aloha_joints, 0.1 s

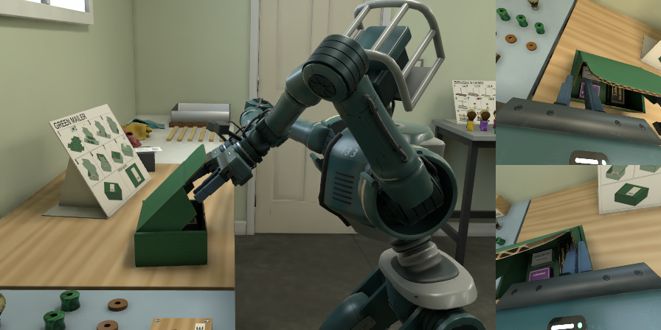R joints 106 50 -99 136 41 -83 94, 480 -156 131, 85 0 -52, -2 -100 -3, 2. L joints 144 18 -120 126 78 -64 111, 444 53 160, 74 1 -67, 4 -100 2, 22. Torso joints 270. Base. Camera 462 1113 481, -11 -97 -23, -99 11 2
[2.515, 0.316, -2.101, 2.196, 1.358, -1.120, 1.942, 0.20, 1.855, 0.870, -1.727, 2.378, 0.713, -1.451, 1.639, 0.02, 0.270, 0.000, 0.000, 0.000]

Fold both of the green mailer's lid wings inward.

[2.532, 0.441, -2.123, 2.170, 1.531, -1.087, 1.702, 0.00, 1.855, 0.868, -1.727, 2.371, 0.725, -1.448, 1.634, 0.00, 0.270, 0.000, 0.000, 0.000]
